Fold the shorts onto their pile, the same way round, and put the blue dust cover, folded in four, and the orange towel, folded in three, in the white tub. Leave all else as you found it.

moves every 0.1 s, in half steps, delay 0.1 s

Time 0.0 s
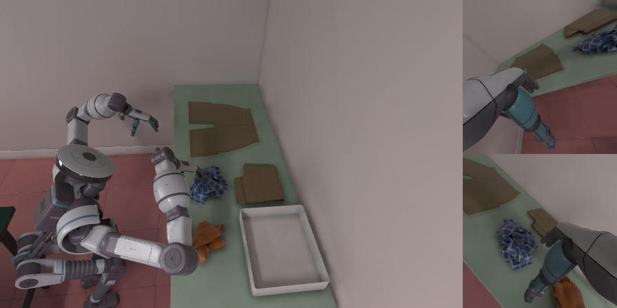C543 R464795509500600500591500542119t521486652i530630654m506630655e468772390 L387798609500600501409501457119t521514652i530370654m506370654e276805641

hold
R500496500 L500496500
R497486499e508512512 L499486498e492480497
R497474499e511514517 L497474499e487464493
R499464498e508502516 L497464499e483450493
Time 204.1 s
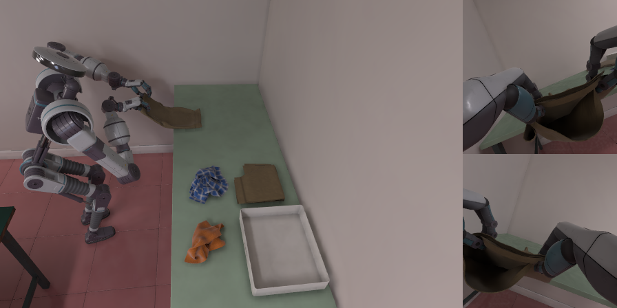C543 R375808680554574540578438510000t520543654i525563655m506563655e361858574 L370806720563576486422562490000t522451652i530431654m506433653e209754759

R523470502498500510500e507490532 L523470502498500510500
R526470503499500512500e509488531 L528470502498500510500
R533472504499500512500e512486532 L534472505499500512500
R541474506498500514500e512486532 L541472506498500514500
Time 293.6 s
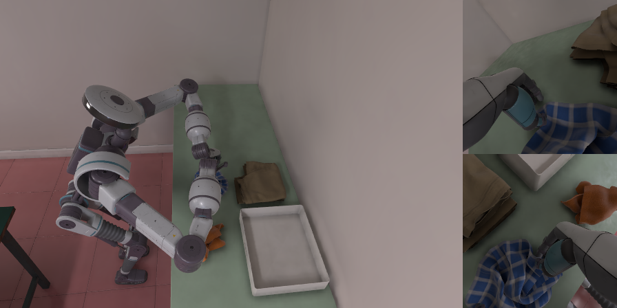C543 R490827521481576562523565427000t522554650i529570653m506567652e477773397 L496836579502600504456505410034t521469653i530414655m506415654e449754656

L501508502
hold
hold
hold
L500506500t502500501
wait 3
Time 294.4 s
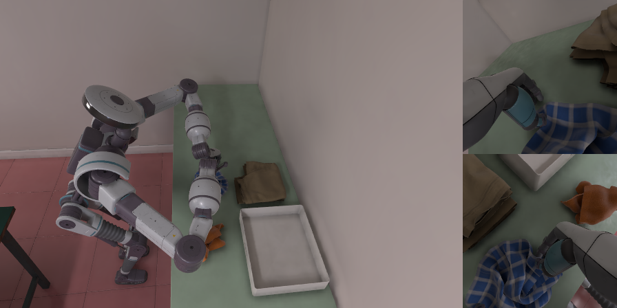C543 R490827521481576562523565427000t522554650i529570653m506567652e477773397 L496836579502600504456504410034t521469653i530414655m506415654e449754657

Lt502499500i500502500m500501500
L500508500
L499508498t501498500
L499508498i500501500
L499508498t501495499i500503499m500501500
L498506496t501490498i500507498m500503499
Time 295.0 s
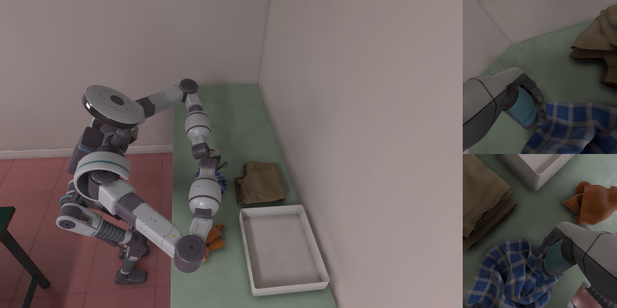C543 R490827521481576562523565427000t522554650i529570653m506567652e477773397 L495836578502600504456504410031t521467653i530417655m506416654e449754656

Lt502486497i500509498m500504499
L499506498t502483495i499510497m500506498
L499504498t502486496i499509498m500505499
L498502496t501488496i500509498m500506499
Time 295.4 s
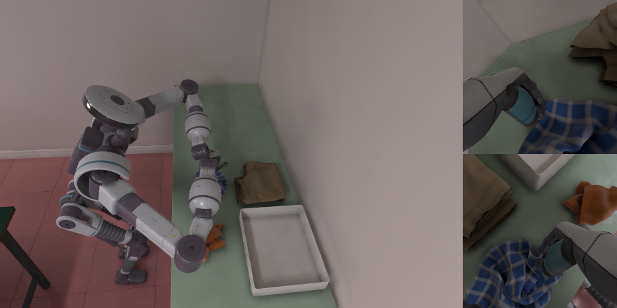C543 R490827521481576562523565427000t522554650i529570653m506567652e477773397 L495837578502600504456505410006t523451649i529428652m506421653e450755656

L498502496
L498506496t500493498i500507498m500504499
Lm500503500
L498508496t501495499m500503500
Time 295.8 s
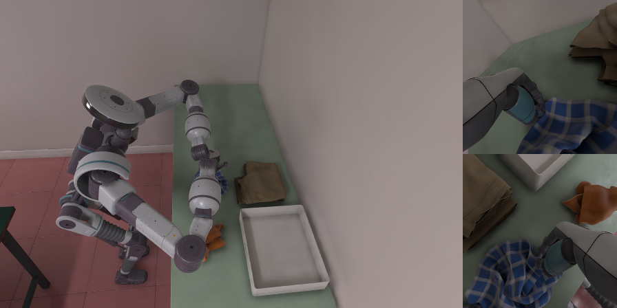C543 R490827521481576562523565427000t522554650i529570653m506567652e477773397 L495837577503600505457505410000t522445648i530430652m506426652e451755655

Lt501494499i500508498m500503500
L497506495
Lt501494498i500508498m500503499
L498508496i499508498
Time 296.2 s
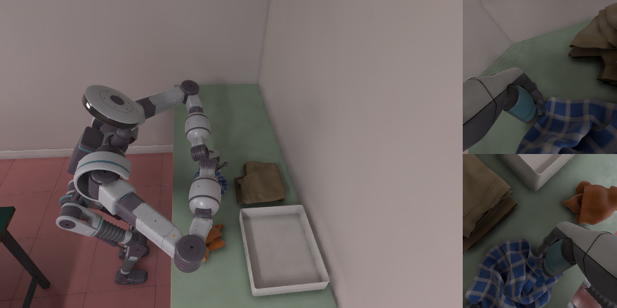C543 R490827521481576562523565427000t522554650i529570653m506567652e477773397 L495837576503600505457505410000t522444648i530432652m506429652e451755655

L498508496t502492497i499510497m501503500
L497508495t502491497
Lt503490497i500511496m500503500
L496508496t503489496m500503499
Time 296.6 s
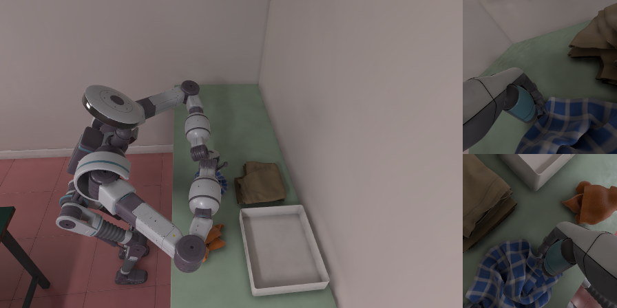C543 R490827521481576562523565427000t522554650i529570653m506567652e477773397 L494836576503600505457506410000t520443649i529432653m506432652e452756654

L497508495i500512496
Lt503489496i499513495m500503499
hold
L499508498
Lt504488495i500513495
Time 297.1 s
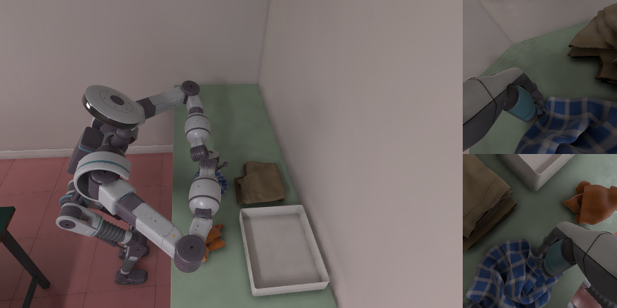C543 R490827521481576562523565427000t522554650i529570653m506567652e477773397 L494836575503600505457506410000t520443649i530432653m506434652e452756654

hold
hold
Li499513495m500502499
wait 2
R502494499497496499500 L499498498499504503500e500488500
R502484499495492498500 L500486500499508503500e497470504
R502474499492488497500 L499470503498512501500e491452509
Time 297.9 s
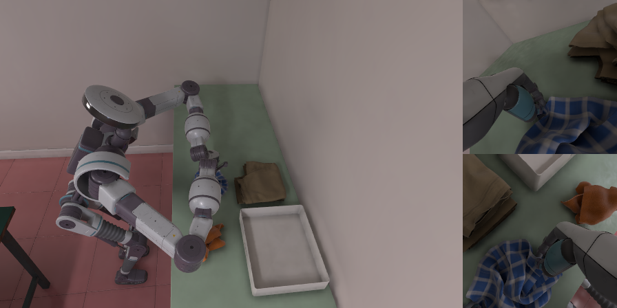C543 R490826521481577561524564427000t522554650i529570653m506567652e477773397 L494836575502600505456505411000t520443649i531433653m506434652e452755654

R501468497489484496500 L498458505496514502500i498513495e484448513
R501464497488480495500 L497454508497516504500
R501466497490480494500 L498456510499516503500t501510504i499498501m500496503
R502480499494488496500i500487495 L501472506498512501500t501507504i500502501m500500503
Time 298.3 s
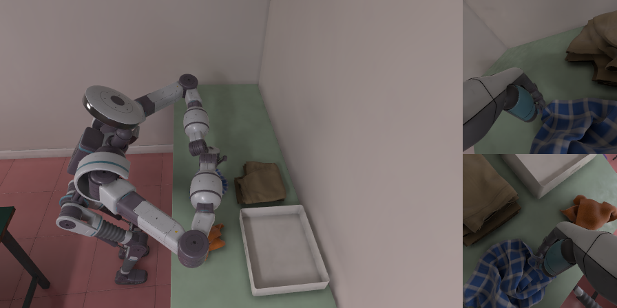C543 R490820520476581553534558426000t522554650i529570653m506567652e480768400 L494828576501600503447503415000t520443649i530433654m506434652e449745657

Lt501505504i500503501m500501502
R502502499 L500502500500500500500t501501501i500502500m500501500
Lt502489496i500509496m500504498
Lt503479492i499515494m501508497
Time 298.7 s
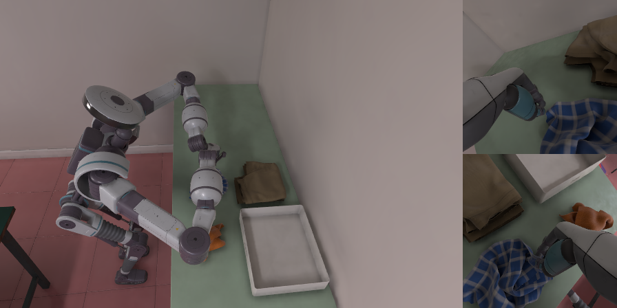C543 R490817519475583549539555426000t522554650i530570653m506567652e481766401 L494825577501600503443503418000t521450653i530433655m506434654e446743659

Lt503481493m501507497
Lt502490497i500509497m500502499
L500500500t501498499i501503499m499499500
Lt501500500i501501500m499499501
hold
